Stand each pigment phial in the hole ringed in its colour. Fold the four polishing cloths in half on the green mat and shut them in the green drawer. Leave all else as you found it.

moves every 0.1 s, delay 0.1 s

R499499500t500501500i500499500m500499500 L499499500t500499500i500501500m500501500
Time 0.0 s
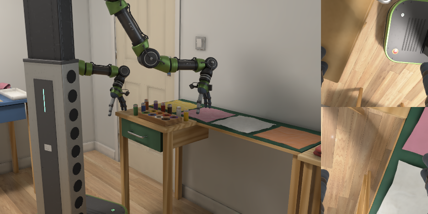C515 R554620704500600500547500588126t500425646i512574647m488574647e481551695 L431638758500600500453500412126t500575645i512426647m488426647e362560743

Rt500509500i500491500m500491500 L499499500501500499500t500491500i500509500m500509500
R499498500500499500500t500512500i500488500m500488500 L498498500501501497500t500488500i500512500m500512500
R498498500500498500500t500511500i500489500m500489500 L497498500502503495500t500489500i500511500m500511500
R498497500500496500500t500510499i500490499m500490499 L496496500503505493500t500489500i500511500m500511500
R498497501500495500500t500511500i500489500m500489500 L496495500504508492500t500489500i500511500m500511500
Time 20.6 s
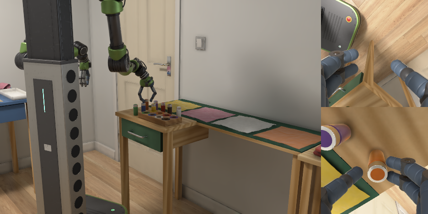C515 R475629793500600500401500489030t500476645i512524646m488523646e442559707 L378602794500600500515500599045t500532646i512470647m488470647e320557711

Rt500504500i500496500m500495500
Ri500496500m500495500
Rt500503500i500496500m500495500
Rt500504500i500496500m500499500
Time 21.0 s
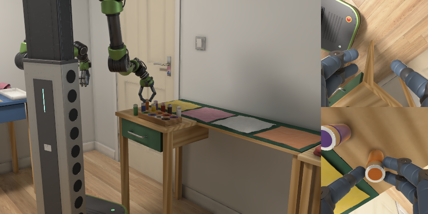C515 R475629793500600500401500489022t500480645i512519646m488518647e442559707 L378602794500600500515500599045t500532646i512470647m488470647e320557711

Rt500499501i500496501m500501500
Rt500501500i500499500m500497499
Rt500506498i500495498m500492498
Rt500509496i500494497m500491497
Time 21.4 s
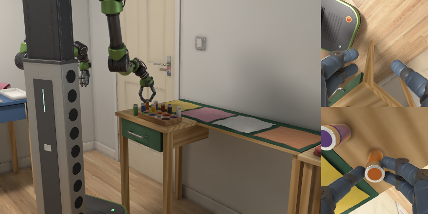C515 R475629793500600500401500489021t500479646i512518647m488517647e442559707 L378602794500600500515500599045t500532646i512470647m488470647e320557711

Rm500493498
Rt500509497i500494498m500493498
hold
hold
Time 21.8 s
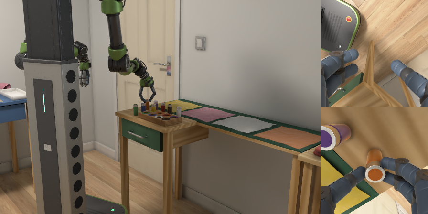C515 R475629793500600500401500489018t500481644i512517646m488516647e442559707 L378602794500600500515500599045t500532646i512470647m488470647e320557711

R500497500
R500494500
R500489500
R500484499
R499477499
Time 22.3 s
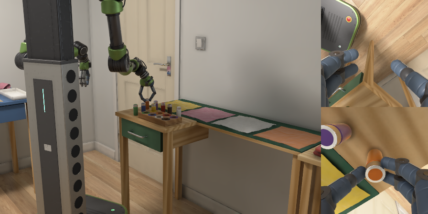C515 R475627793500600500401500489018t500481645i512517646m488516647e442559707 L378602794500600500515500599045t500532646i512470647m488470647e320557711

R499471499
R500465499
R500461498
R502460494i500493497m500491497
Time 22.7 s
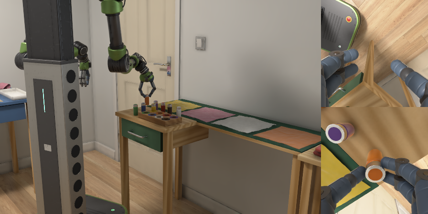C515 R475619793500600500401501489018t500481645i512517646m488516647e442559706 L378602794500600500515500599045t500532646i512470647m488470647e320557711

R504461488t500510497i500492497m500490497
R508469479t500511496i500491497m500489496
R512478470t500512496i500491497
R515487464
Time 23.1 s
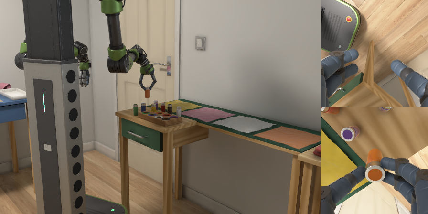C515 R476607791501600501401501489018t500481645i512517646m488516647e442560704 L378602794500600500515500599045t500532646i512470647m488470647e320557711

R516494461
R516497460499499500500
R516499460
R517499460
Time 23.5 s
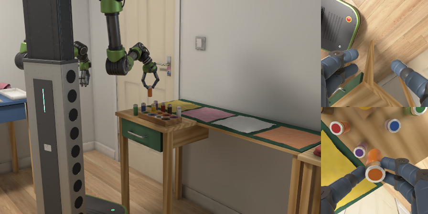C515 R481604779500600500401500489017t500481645i512517646m488516647e441562695 L378602794500600500515500599045t500532646i512470647m488470647e320557711

R516500459500500500500
R516500459
R516500459
R517499459
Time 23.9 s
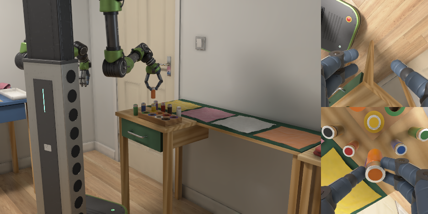C515 R487604767500600500401500488017t500481645i512517646m488516647e439563685 L378602794500600500515500599045t500532646i512470647m488470647e320557711

R517499460
R516500460
R516502460
R514508462
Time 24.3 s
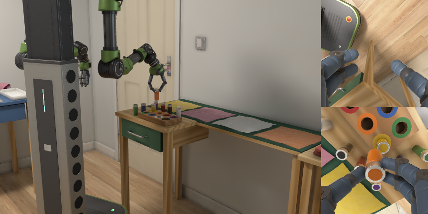C515 R492604754500600500401500488017t500481645i512517646m488516647e435562677 L378602794500600500515500599045t500532646i512470647m488470647e320557711

R513515467
R509523476
R506527484
R503527492
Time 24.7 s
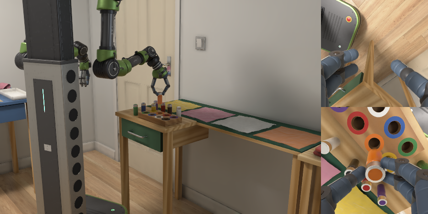C515 R496608744500600500401500488017t500481645i512517646m488516647e430562671 L378602794500600500515500599045t500532646i512470647m488470647e320557711

R501524496
R500518498
R499512499500500500500
hold
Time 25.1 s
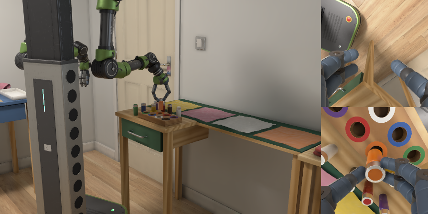C515 R497616742500600500401500488017t500481645i512517646m488516647e429561670 L378602794500600500515500599045t500532646i512470647m488470647e320557711

hold
R500501500
hold
hold
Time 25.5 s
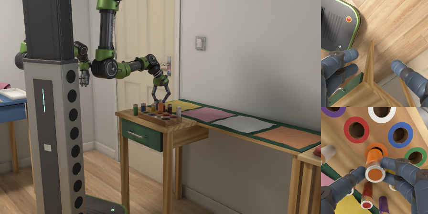C515 R497618742500600500401500488017t500481645i512517646m488516647e429561670 L378602794500600500515500599045t500532646i512470647m488470647e320557711

hold
R499499499
R498499499
R496500499
R497502499
R497503499
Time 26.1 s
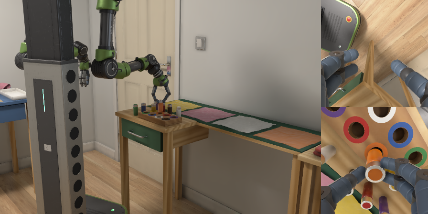C515 R497618742500600500401500488017t500481645i512517646m488516647e429561670 L378602794500600500515500599045t500532646i512470647m488470647e320557711

R499505499
R499506499
R500507500
R500507500
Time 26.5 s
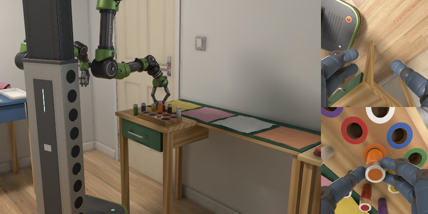C515 R496620742500600500401500488017t500481645i512517646m488516647e429561670 L378602794500600500515500599045t500532646i512470647m488470647e320557711

R500507500
R499507499
R499507499
R499507499
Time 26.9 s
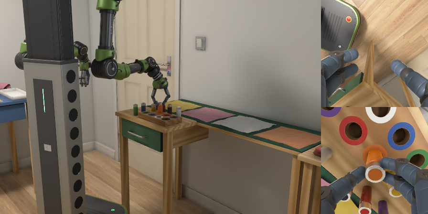C515 R497622742500600500401500488017t500481645i512517646m488516647e429561670 L378602794500600500515500599045t500532646i512470647m488470647e320557711

R500507499
R500507499
R500507499
R500507500
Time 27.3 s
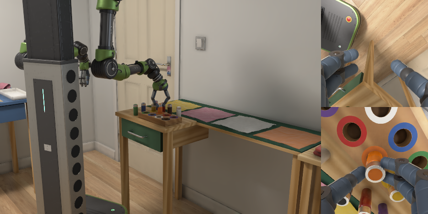C515 R497625742500600500401500488017t500481645i512517646m488516647e429561670 L378602794500600500515500599045t500532646i512470647m488470647e320557711

R499507500
R499507500
R499505499
R499499499
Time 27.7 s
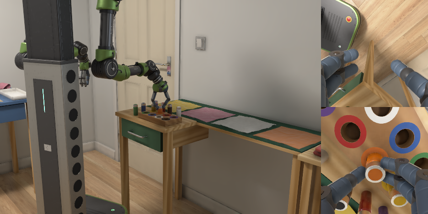C515 R497627742500600500401500488017t500482645i512517646m488516647e429561670 L378602794500600500515500599045t500532646i512470647m488470647e320557711

hold
hold
hold
hold
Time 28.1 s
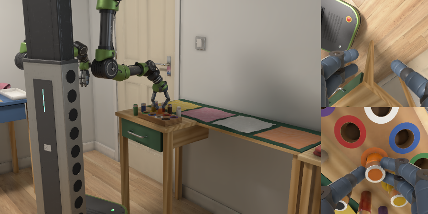C515 R496627742500600500401500488017t500481645i512517646m488516647e429561670 L378602794500600500515500599045t500532646i512470647m488470647e320557711

hold
Rt500509497i500493498m500491497
Rt500503499i500497499m500497499
Rt500499500i500501500m500501500
Rt500498500i500502500m500502500
Rt500497500i500503500m500503500
Rt500496500i500504500m500504500
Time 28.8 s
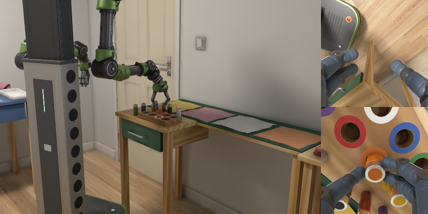C515 R496627742500600500401500488021t500480645i512518646m488517647e429561670 L378602794500600500515500599045t500532646i512470647m488470647e320557711

Rt500490500i500510500m500511500
Rt500493500i500508500
hold
Ri500503500
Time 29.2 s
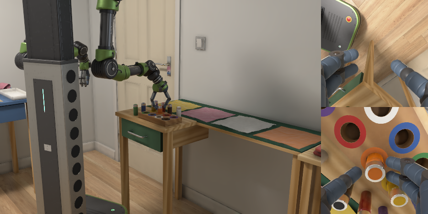C515 R496627742500600500401500488036t500472645i512526646m488525647e429561670 L378602794500600500515500599045t500532646i512470647m488470647e320557711

hold
Rt500499501
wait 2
R500497499
R500494500
R500487500
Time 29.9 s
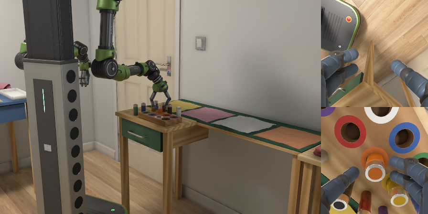C515 R496626742500600500401500488041t500470646i512528646m488529647e429561670 L378602794500600500515500599045t500532646i512470647m488470647e320557711

R500480500
R499472503
R498469508
R497473518
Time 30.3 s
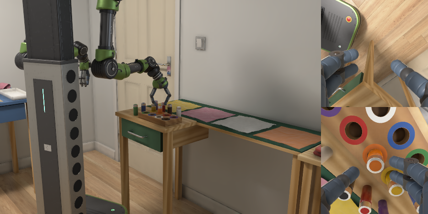C515 R496620742500600500401500488041t500470646i512528646m488529647e429561670 L378602794500600500515500599045t500532646i512470647m488470647e320557711

R496480528
R495489535
R494494539
R493498540
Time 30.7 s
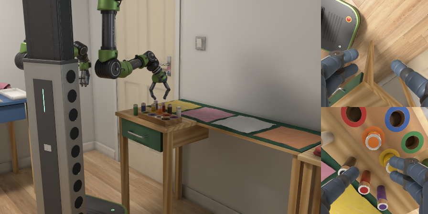C515 R495614751500600500401500488041t500470646i512528646m488529647e433562674 L378602794500600500515500599045t500532646i512470647m488470647e320557711

R493499541
R493499541
R494499541
R494499541
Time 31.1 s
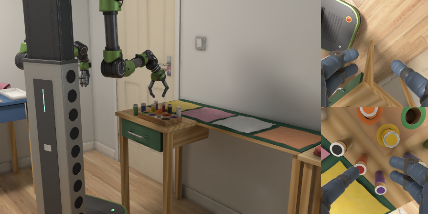C515 R493614764500600500401500488041t500470646i512528646m488529647e438563683 L378602794500600500515500599045t500532646i512470647m488470647e320557711

R494500540
R494505538
R494511535
R495521526
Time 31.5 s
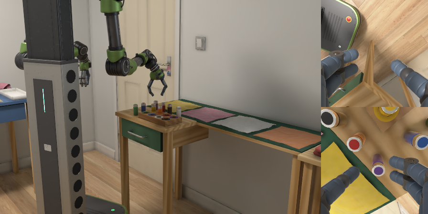C515 R492615777500600500401500488041t500470646i512528646m488529647e442562693 L378602794500600500515500599045t500532646i512470647m488470647e320557711

R497528516
R498532507
R499529502
R499523500
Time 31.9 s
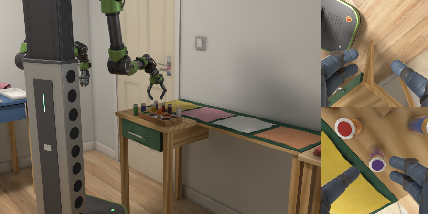C515 R491623782500600500401500488041t500470646i512528646m488529647e444561699 L378602794500600500515500599045t500532646i512470647m488470647e320557711

R500515499
R500508499
hold
hold
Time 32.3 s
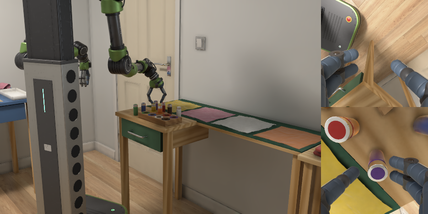C515 R491629782500600500401500488041t500470646i512528646m488529647e444561700 L378602794500600500515500599045t500532646i512470647m488470647e320557711

hold
Rt500505500i500496501m500495500
Rt500506500i500495501m500494500
Ri500495500
Rt500506500i500494500m500494500
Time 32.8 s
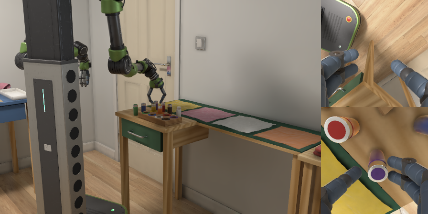C515 R491629782500600500401500488033t500474646i512525647m488525647e444561700 L378602794500600500515500599045t500532646i512470647m488470647e320557711

Rt500506500i500494500m500494500
Rt500506500i500494500m500494500
Rt500506500i500494500m500494500
Rt500506500i500494500m500494500
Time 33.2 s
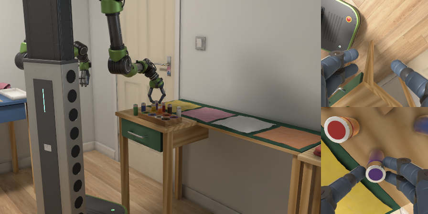C515 R491629782500600500401500488021t500480646i512519647m488519647e444561700 L378602794500600500515500599045t500532646i512470647m488470647e320557711

Rt500503499i500497499m500497499
Rt500508496i500494497m500494497
Rt500512495i500490496m500490496
Rt500514494i500489496m500490496
Rm500489496
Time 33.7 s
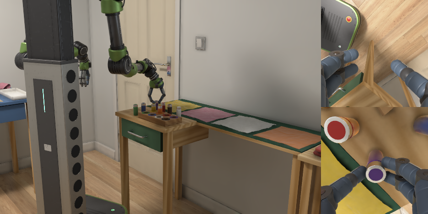C515 R491629782500600500401500488018t500482645i512518647m488517647e444561700 L378602794500600500515500599045t500532646i512470647m488470647e320557711

hold
Ri500489496
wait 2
R499497499
R499495499
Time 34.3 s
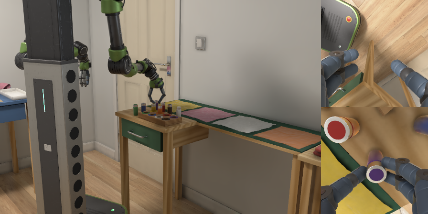C515 R491629782500600500401500488017t500483645i512518647m488517647e444561700 L378602794500600500515500599045t500532646i512470647m488470647e320557711

R499490499
R500485499
R500479499
R500473499
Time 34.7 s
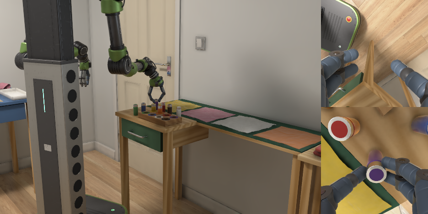C515 R491626782500600500401500488017t500483645i512518647m488517647e444561699 L378602794500600500515500599045t500532646i512470647m488470647e320557711

R500467499
R500463499
R501460496
R503460491
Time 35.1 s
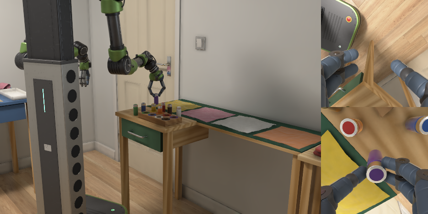C515 R491616782500600500401500488017t500483645i512518647m488517647e444561699 L378602794500600500515500599045t500532646i512470647m488470647e320557711

R506466482
R510474473
R513484465
R515492461
